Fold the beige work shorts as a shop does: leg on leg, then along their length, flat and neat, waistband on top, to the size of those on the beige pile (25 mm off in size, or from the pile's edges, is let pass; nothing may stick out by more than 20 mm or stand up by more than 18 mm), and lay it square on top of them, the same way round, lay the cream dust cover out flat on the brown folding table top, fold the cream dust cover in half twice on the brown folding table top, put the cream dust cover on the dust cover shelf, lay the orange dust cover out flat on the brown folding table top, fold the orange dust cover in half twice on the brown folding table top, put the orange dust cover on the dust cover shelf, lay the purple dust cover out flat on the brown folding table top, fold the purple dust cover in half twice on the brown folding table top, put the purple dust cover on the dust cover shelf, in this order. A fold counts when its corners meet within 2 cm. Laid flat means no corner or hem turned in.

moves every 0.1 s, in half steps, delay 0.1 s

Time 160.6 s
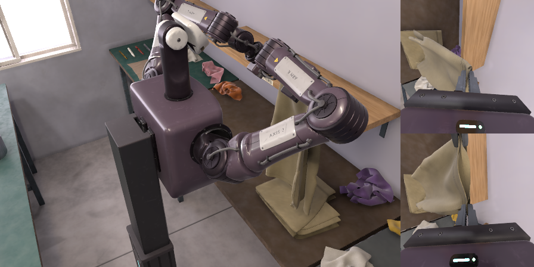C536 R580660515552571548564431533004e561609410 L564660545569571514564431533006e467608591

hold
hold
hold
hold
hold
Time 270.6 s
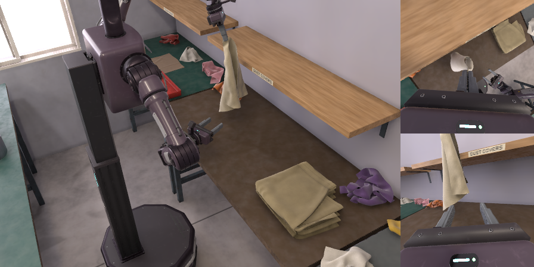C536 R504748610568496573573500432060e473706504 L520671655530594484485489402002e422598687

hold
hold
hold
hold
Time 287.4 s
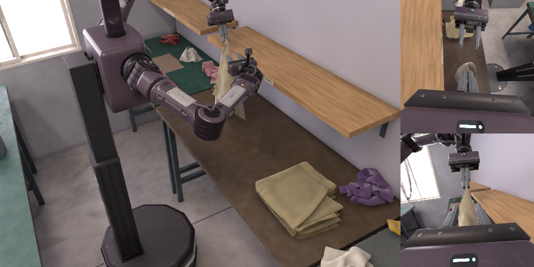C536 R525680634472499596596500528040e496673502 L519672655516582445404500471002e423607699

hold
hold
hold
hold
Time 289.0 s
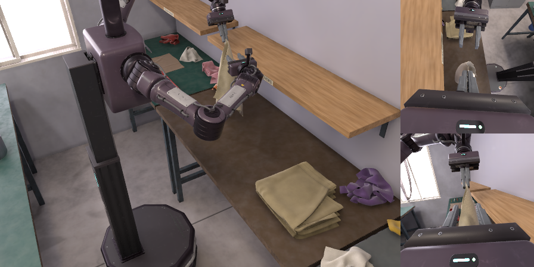C536 R525680634472499596596500528040e496673502 L519672655516582445404500471002e423607699

hold
hold
R498510490496496494500 L492504503501498498500
R499520479492494489505 L487510504501496498500
R498530468488494485500 L478516507500494500500
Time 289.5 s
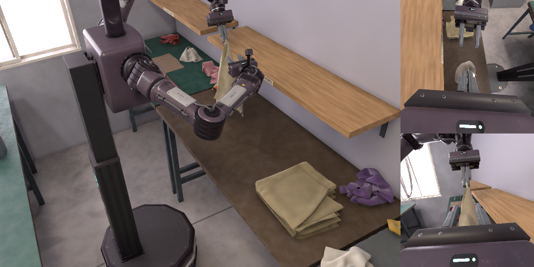C536 R526682631469503595595497531040e496672501 L518673655518582446405500469002e421607700

R499540462484492478500 L475520510500492500500e487518525
R498546463481490475500 L471522512498492499500e485522529
R497550471480488474500 L470524514498492499500e482522527
R491550482480488474500e514482512 L472524519500492500500e483524525
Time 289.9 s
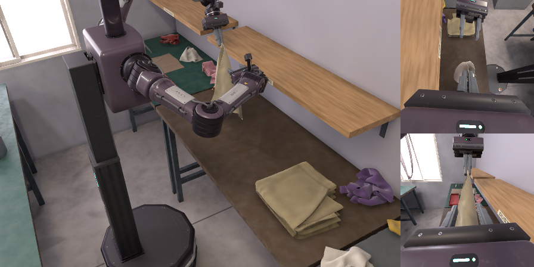C536 R526693623465522591591485539045e496668500 L512679658521582447407500463002e416611706

R488550492481490475500 L471524521500494500500e484522523
R488550494481490475500 L472524524500494500500e483522525
R487550495481488475500 L471524526500494500500e483526525
R488550496481488472500 L470524528498496499500e480526521
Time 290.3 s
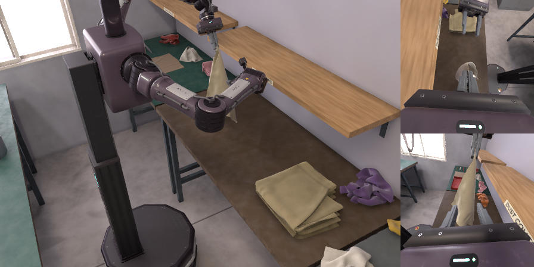C536 R524704621464541584583474549045e499665502 L507684663524582448409500459002e411616712

R488550496482488473500 L472524528498496499500e480526521
R489550495482488473500 L473524531500496500500e480528521
R491550495482488473500 L472524533500496500500e479526519
R492550498483488476500 L472524533500496500500e479526519
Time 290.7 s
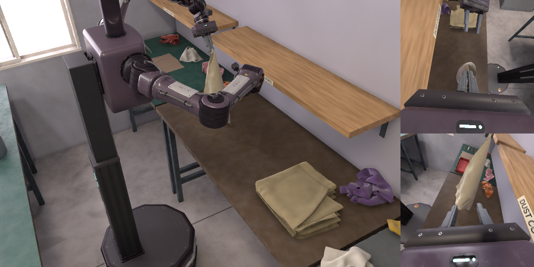C536 R522714621466557575573466559045e501664505 L502689669525581448410500456002e406621716

R492550498483486476500 L473526531e482528518
R490550497481484475500 L477526533498498499500
R492550498483484476500 L477526531e484528514
R490546502485484477500 L477528531e486528513
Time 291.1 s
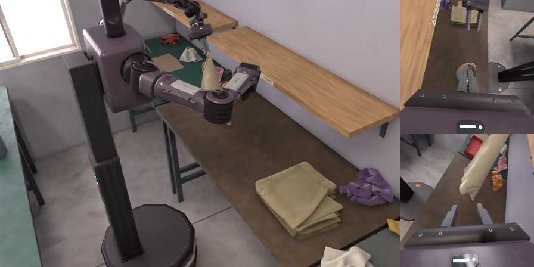C536 R521727620471574561557462573045e505664511 L496696677527581448411500454002e399629721

R487544503485482477500 L477526531
R487540504487480478500 L478526529
R488538505487478478500 L481526528498500499500e488522510
R489538508487478478500 L481526528e490528511
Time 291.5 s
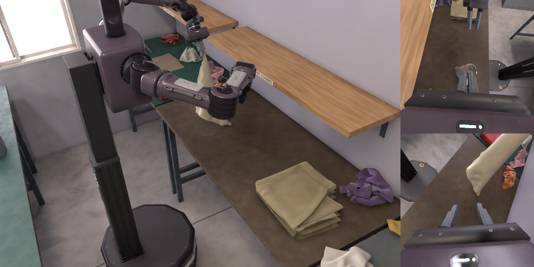C536 R519736621475583550541462583045e508665516 L492701683527581447411500455002e396632722

R488538510488478480500 L481526528
R488538510488476480500 L480524526498500499500
R490536511488474480500 L480524526
R490536511489474481500 L480524526e493524505
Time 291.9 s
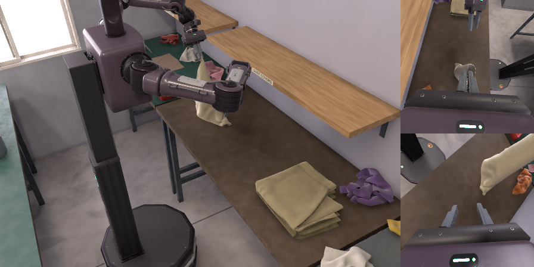C536 R516746624482591536516466593045e513665528 L488708691528580446411500454002e392638724

R490536511488476483500 L483522525498500499500
R493538510488474483500 L486520524
R493538510490472484500 L486518524498500499500
R493536510489474486500 L486518524498500499500
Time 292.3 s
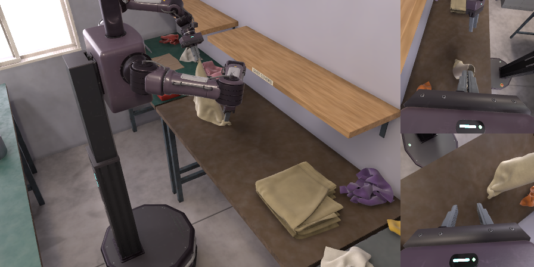C536 R515754627487596525492474596045e515666539 L485713697528579445411500454002e389642725

R494536512489472486500 L485518521498500499500
R495534513490472488500 L486516520498500499500
R496532512490472488500 L489514517498500499500
R498524508494478490500 L492510512498500499500
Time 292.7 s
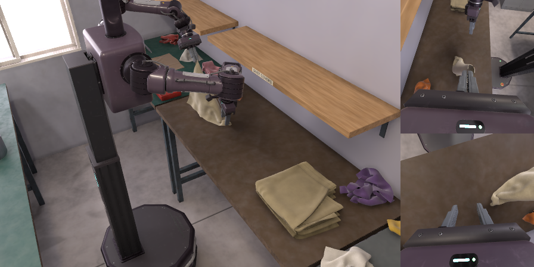C536 R514762630492599515469484594045e516668550 L482717702529577443411500455002e388644725

R498514504496488495500 L495506504
L496502498
R497500496500498500500 L497498496
hold
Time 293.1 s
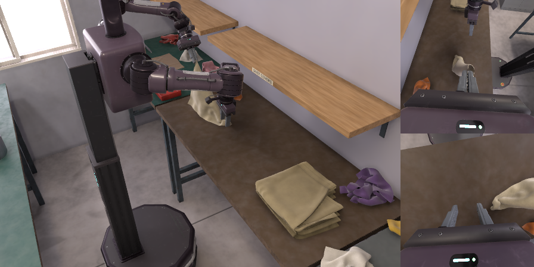C536 R514764631494599512463486592045e516668554 L482718703529577443411500455002e387644725

hold
hold
hold
L500498496
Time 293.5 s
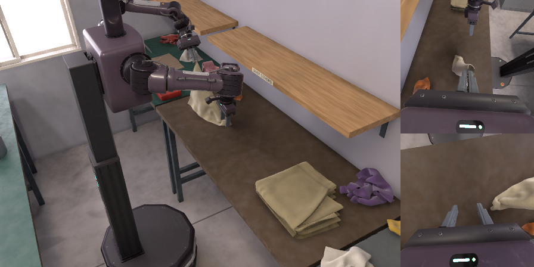C536 R514764631493599512463486592045e516668554 L482718703529577443411500455002e387644725

R499498493 L499496493
L499496493
hold
hold
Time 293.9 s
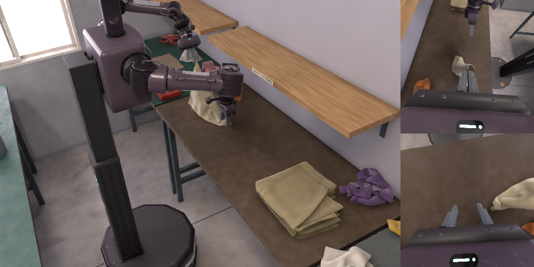C536 R514764630493599512463486592045e516668553 L482718702529577443411500455002e387644725

hold
R496498500502506501500 L501500498
R490498502501514503500e500498504 L504502497
R486498502500522504500 L507504499
R482496504502528505500 L508504502
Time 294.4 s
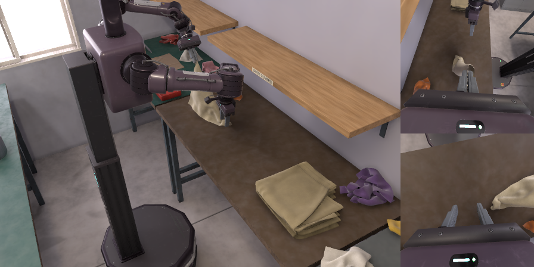C536 R513764631493599513470485594045e516668553 L483719703529577443411500455002e389644725

R480496503502530505500 L510506503
R480496503502530505500 L510506503
R480498503501530507500 L508506502499500497500
R479498505503530508493 L509506500
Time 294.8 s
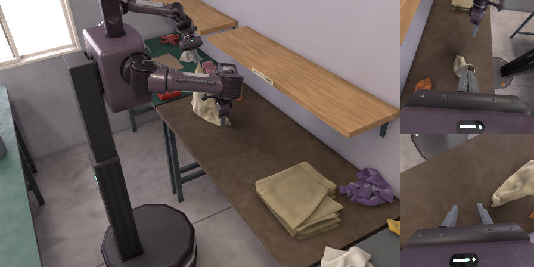C536 R509764633492598516494484598045e516671552 L485720704529577443411500455002e391644725

R479496505504530506500 L509508500
R479496505504530506500 L509508500
R481498506504530506500 L506508501
R481498506504530506500 L506508501
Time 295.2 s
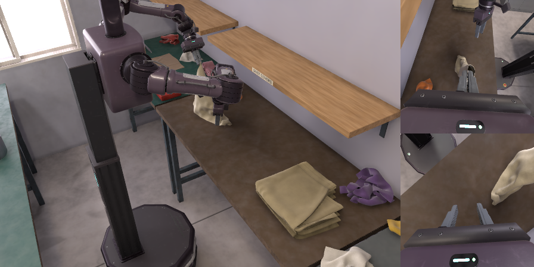C536 R505763634491598520515482597045e515673550 L487722705529576443411500455002e393644725

R479498505504530506500 L507508499
R481498506504530506500 L509508500
R480500508504530506500 L509510500
R480500508504530506500 L507510499
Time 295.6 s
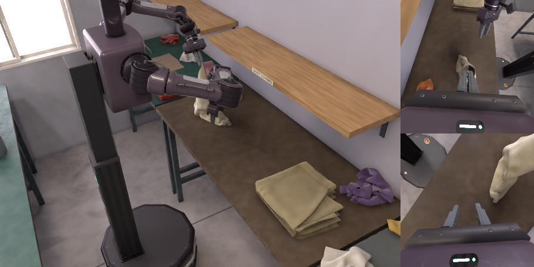C536 R500763636492597525541481589038e514677548 L489725705529576443411500455002e397645725

R481500506504528506500 L506510501
R483498507504528506500 L506510501
R482500509505530507500 L505510498
R482500509505530507500 L505510498
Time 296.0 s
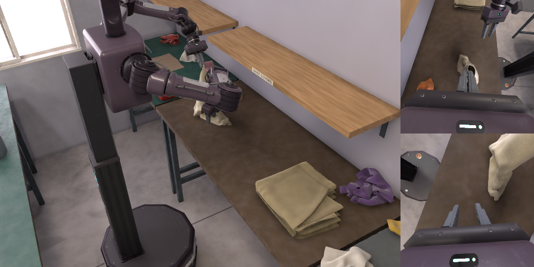C536 R496763639493595529561481577038e513680547 L491728706529576443411500455002e399646725

R483498507505530507500e496508500 L505512498498500499500
R483500507505530507500 L506512496
R483502507504530505500 L505512498
R482500509504528505500 L505510498
